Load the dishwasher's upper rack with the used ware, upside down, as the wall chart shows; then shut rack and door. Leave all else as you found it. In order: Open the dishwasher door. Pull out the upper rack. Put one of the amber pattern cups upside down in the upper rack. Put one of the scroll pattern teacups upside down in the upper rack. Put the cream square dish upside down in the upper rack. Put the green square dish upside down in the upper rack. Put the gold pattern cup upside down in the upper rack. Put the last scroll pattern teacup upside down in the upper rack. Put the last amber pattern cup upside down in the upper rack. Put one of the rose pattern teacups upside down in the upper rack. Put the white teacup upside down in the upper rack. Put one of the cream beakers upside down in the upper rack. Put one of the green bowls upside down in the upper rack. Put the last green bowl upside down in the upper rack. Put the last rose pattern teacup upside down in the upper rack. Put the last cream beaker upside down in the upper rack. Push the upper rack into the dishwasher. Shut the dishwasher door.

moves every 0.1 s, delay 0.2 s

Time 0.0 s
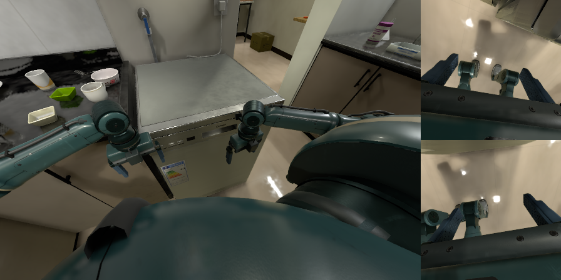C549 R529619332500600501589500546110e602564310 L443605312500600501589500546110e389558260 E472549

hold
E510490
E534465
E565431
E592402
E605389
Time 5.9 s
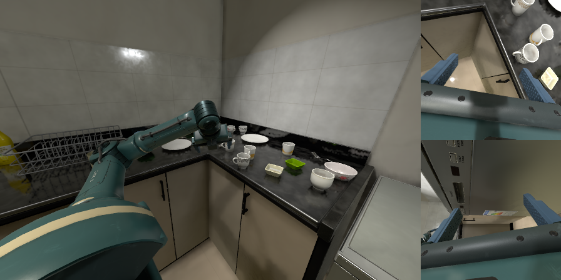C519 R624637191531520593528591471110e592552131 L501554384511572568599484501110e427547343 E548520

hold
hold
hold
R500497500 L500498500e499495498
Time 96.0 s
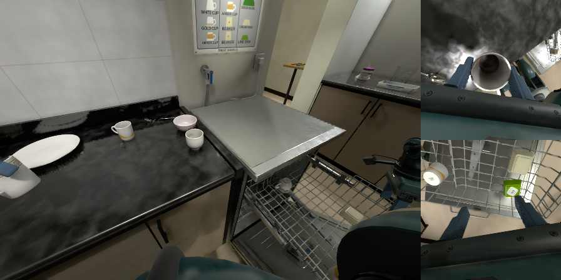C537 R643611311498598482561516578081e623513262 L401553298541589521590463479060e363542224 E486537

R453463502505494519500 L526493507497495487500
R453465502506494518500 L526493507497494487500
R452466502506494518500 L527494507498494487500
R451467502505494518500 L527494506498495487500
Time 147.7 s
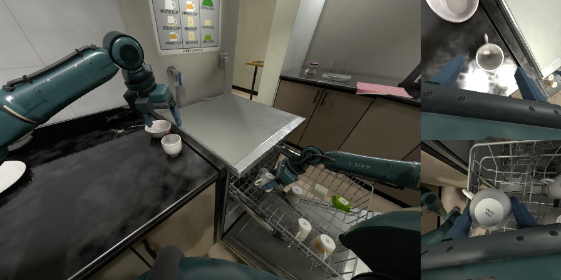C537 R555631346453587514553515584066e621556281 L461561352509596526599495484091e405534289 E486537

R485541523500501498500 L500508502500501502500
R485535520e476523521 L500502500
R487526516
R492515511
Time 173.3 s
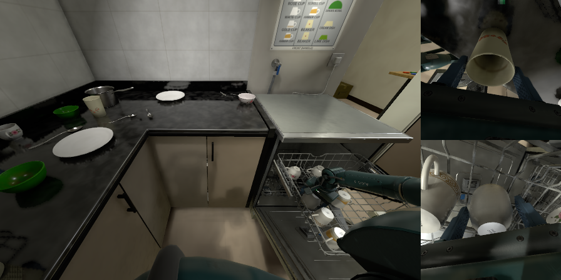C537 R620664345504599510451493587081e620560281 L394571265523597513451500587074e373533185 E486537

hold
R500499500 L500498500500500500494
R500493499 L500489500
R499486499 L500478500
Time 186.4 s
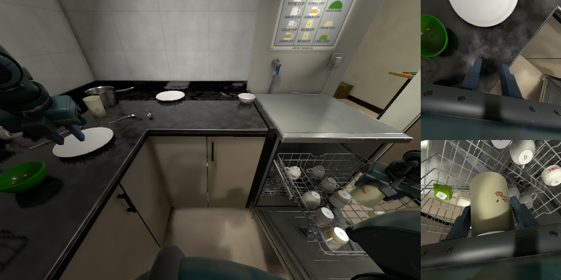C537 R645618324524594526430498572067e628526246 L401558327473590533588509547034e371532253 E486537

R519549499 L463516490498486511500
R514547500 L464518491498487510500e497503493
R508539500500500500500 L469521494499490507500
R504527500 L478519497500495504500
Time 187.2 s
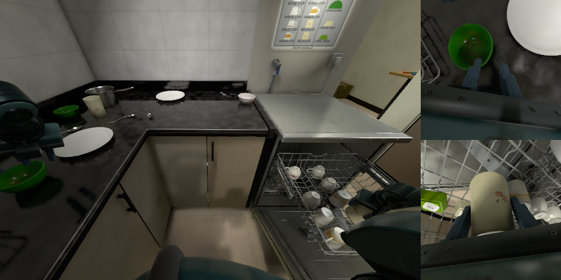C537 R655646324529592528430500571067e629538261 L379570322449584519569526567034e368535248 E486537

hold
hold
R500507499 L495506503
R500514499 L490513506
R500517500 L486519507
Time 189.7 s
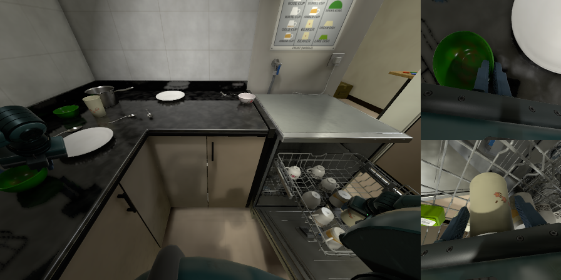C537 R655657323529592528430500571081e628544267 L369583327449584520569526567006e368540247 E486537

hold
hold
R500499500 L500499500500500500504
R497491498 L500492500
R494480494 L501482500
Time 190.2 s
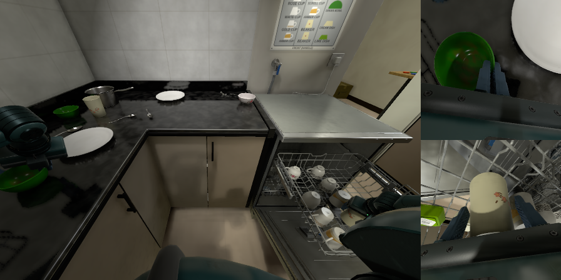C537 R655657323529592528430500571081e628544267 L369583327449584519569527567005e368540247 E486537

R491468491 L506471500501500499500e501488501
R489460490 L513465501501500497500
R489452494e502473467 L527466501502500493500
R489448499499500502529e500476467 L540471501502500489500
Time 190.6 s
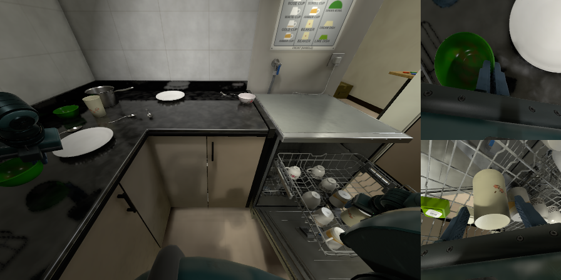C537 R652644320529591528430500571081e629535258 L372572327451585521570524567005e368536248 E486537

R486448502498501506500e498479472 L547475502503500486500
R481450502496502510500e497483477 L550478502504500485500
R476450502495503513500e497488480 L551481502504500484500
R473451501495503515500 L551483502504500483500
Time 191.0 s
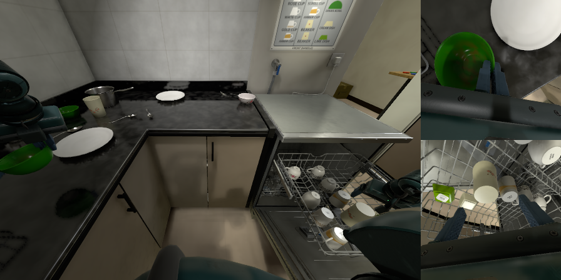C537 R646622320523594525431497572104e628526245 L391561327467591525573508568005e371532253 E486537

R471453502495503515500 L552484502504500483500
R469453503494504515500 L553484502504500484500
R467454503494504515500 L553485502504500484500e508495513
R466455503494503516500 L553486502504500484500e508494512
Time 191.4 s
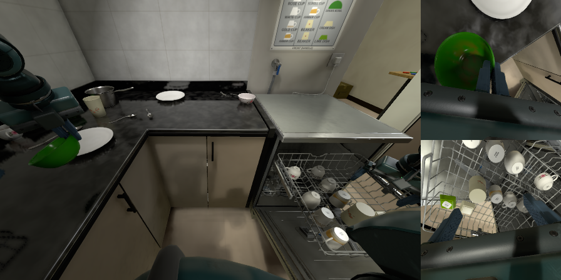C537 R634601321503598517436489576110e627523240 L413554328490595530572486568005e374531259 E486537

R465456503494503516500 L553485502504500484500
R463457504495504515500 L553486503504500484500
R461458504495504515500e503509511 L553487503504500483500
R460458504494504515500 L553486502504500483500
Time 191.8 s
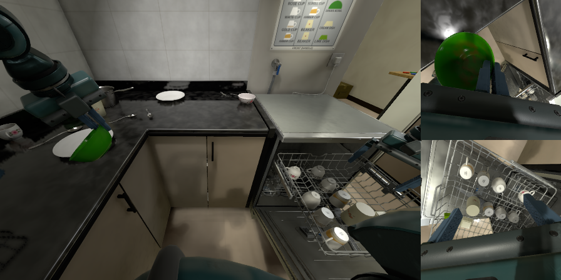C537 R619582322482598510443481580110e627523241 L436548329512593535566466567005e378529265 E486537

R459460504494503515500 L554486502505500484500
R457461504494503515500 L554487503505500484500
R455462505494503515500 L553488503504500484500
R455464505495504515500 L553487503504500484500
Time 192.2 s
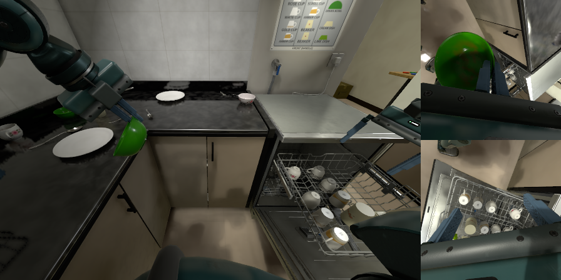C537 R601564323461592503452476584110e629527248 L459542329534585541556447564005e384530272 E486537

R453466505495504516500 L553488503504500484500e515504516
R452466505495503516500 L553488503505501483500e517504516
R450468505494503515500 L553488504505500483500e519505517
R449471505494503515500 L553488504504500484500e521505518
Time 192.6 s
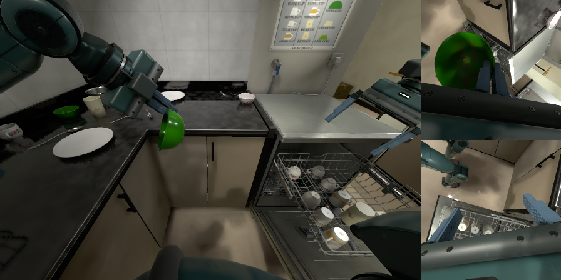C537 R581548325442581499461473588110e629532258 L482537330553572545541432560005e391531279 E486537

R448473505495503516500 L553489504504500484500
R447475505495504515500 L553490505504500484500
R447479506495503514500 L551492506504500486500
R449483506496503512500 L548494507504500489500
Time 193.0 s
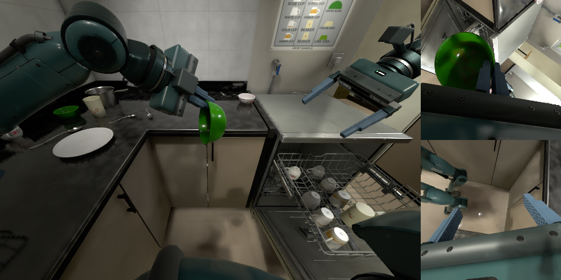C537 R559537327426567496471473592110e626539271 L505532332568555549524421556005e402534287 E486537

R457488505497502508500 L539498507502500493500
R467492503499501504500 L528501507501500496500e522499509
R481496502 L514502505e510500504
Le503499501
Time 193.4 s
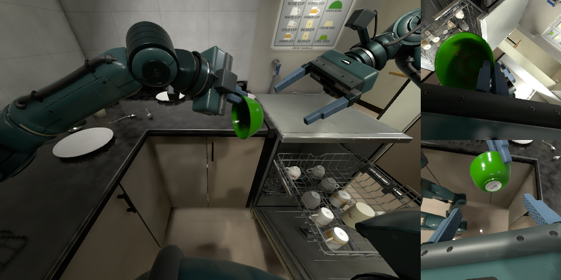C537 R541531329418557495477475594110e621545283 L522531335574545550514417554005e413535293 E486537

L500500500
hold
hold
hold
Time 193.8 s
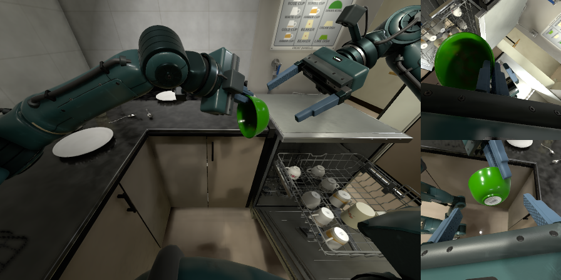C537 R539530329418557496477474594110e621545284 L523531335574545550514417553005e414535294 E486537

R492503500499500499500
R482507499499499498500
R474513498499498497500
R472517498499498497500
R475516498499499498500
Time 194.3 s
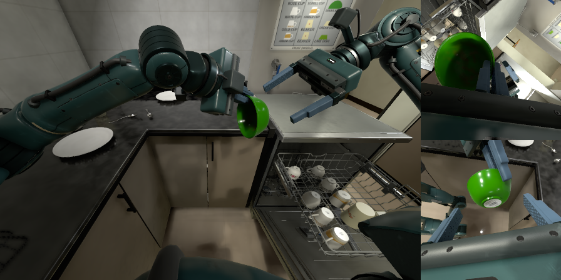C537 R534532329419558494476476594110e618547289 L523531335574545550514417553005e414535294 E486537

R479514498
R484511498
R489509498
R494505499
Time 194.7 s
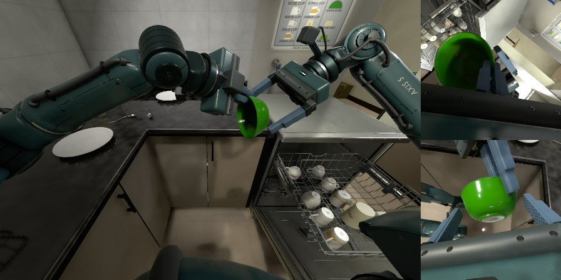C537 R524539328421560492474477594110e615549293 L523531335574545550514417553005e414535294 E486537

hold
hold
R500500500500500500497
hold
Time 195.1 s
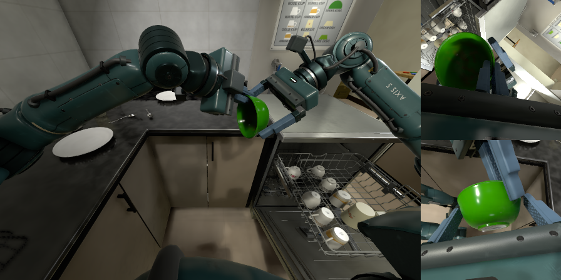C537 R522541328421560492474477594110e614550293 L523531335574545550514417553005e414535294 E486537

R500500500500500500497
hold
R500500500500500500497
hold
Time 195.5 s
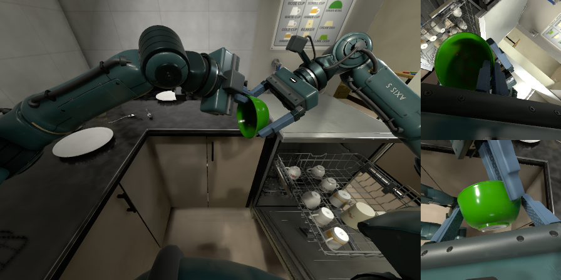C537 R522541328421560492474477594104e614550293 L523531335574545550514417553005e414535294 E486537

R500500500500500500497
hold
R501500500500500500497
hold
R500500500500500500497
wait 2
L500500500500500500520
hold
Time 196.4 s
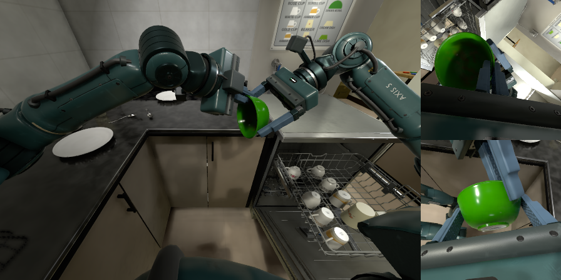C537 R522541328421560492474477594100e615550293 L523531335574545550514417553005e414535294 E486537

hold
hold
hold
hold
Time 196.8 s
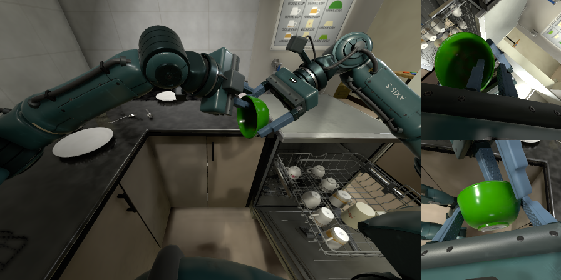C537 R522541328421560492474477594100e614550293 L523531335574545550514417553025e414535294 E486537

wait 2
B503500499
B511498495
B523496490
B536494485
B546493481
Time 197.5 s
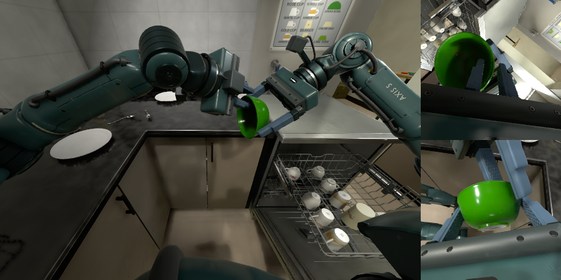C536 R522541328421560493474477594100e615550294 L523531335574545550514417553025e414535294 E486537

R500500501 B554492477
B560491474
B564490472
B565489472
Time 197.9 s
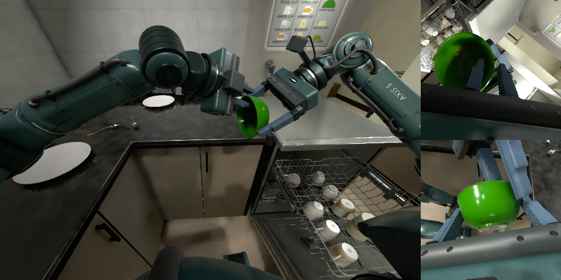C536 R522541328421560492474477594100e615550293 L523531335574545550514417553025e414535294 E486537

L500500500 B564489473
B560490474
B555491476
B547492480
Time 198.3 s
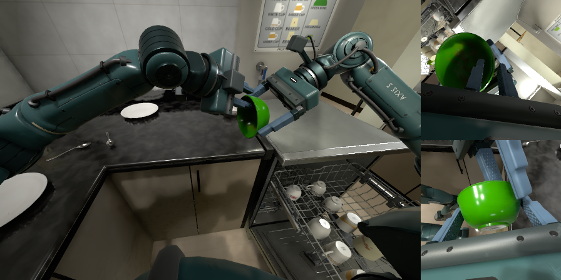C537 R522541328421560492474478594100e615550293 L523531335574545550514417554025e414535293 E486537

B537494484
B525496489
B513498494
hold
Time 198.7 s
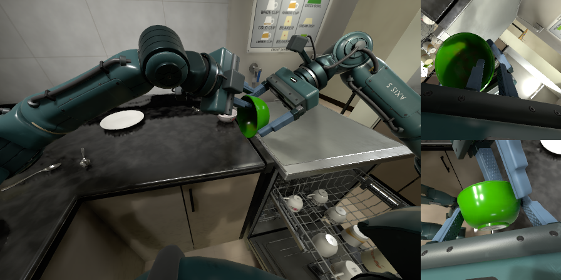C537 R522541328421560492474478594100e615550293 L523531335574545550514417554025e414535293 E486537

hold
hold
hold
hold
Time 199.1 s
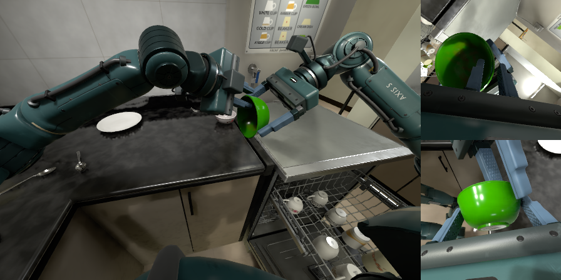C537 R522541328421560492474477594100e615550293 L523531335574545550514417553025e414535294 E486537

hold
R512499503 L490494493
R526499505 L479489487500500500509
R541501501501500497500 L466488482500500501500
R550505496502499494500 L457491482500501503500
